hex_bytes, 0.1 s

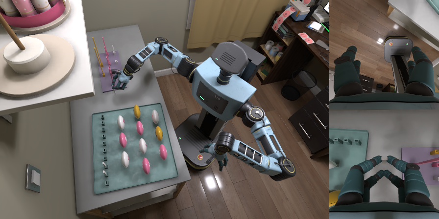R -272 1018 775, -59 79 -18, -29 1 96, 6, tips 19 -11 130, 19 12 131, -19 5 130, -19 -6 130. L 287 1017 323, 0 100 0, -70 0 71, 112, tips 19 66 131, 19 -66 131, -19 -66 131, -19 66 131. Base. Camera 1157, 3 86 52, 100 -3 0

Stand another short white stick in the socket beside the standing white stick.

7BB9327E0800800800FFF800800800800800800800800800800800800800800800800800800000800800800800800800800800800800800800800800800
